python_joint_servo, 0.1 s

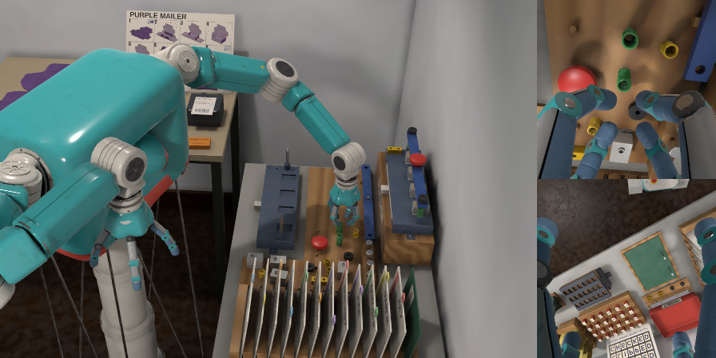R joints 84 77 -50 137 -62 98 -137, 282 -248 501, 0 0 -100, 78 63 0, 126, tips 0 -73 123, 72 0 123, 0 72 123, -72 0 123. L joints 37 60 -60 76 73 -65 -83, 439 454 101, 0 0 -100, 26 97 0, 26, tips 0 19 123, 20 0 123, 0 -20 123, -20 0 123. Torso joints 655. Base. Camera 896 -935 1388, -35 70 -62, 89 45 1
right.servo_j([1.475, 1.350, -0.870, 2.383, -1.086, 1.717, -2.387])
right.gripper.move(0.126)
right.move_thumb(0.000, -0.073, 0.123)
right.move_index(0.072, 0.000, 0.123)
right.move_middle(0.000, 0.072, 0.123)
right.move_ring(-0.072, 0.000, 0.123)
left.servo_j([0.637, 1.056, -1.039, 1.332, 1.273, -1.131, -1.451])
left.gripper.move(0.026)
left.move_thumb(0.000, 0.019, 0.123)
left.move_index(0.020, 0.000, 0.123)
left.move_middle(0.000, -0.020, 0.123)
left.move_ring(-0.020, 0.000, 0.123)
torso.move(0.655)
base.move(0.000, 0.000, 0.000)

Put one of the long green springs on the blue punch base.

left.servo_j([0.631, 1.048, -1.042, 1.325, 1.266, -1.121, -1.451])
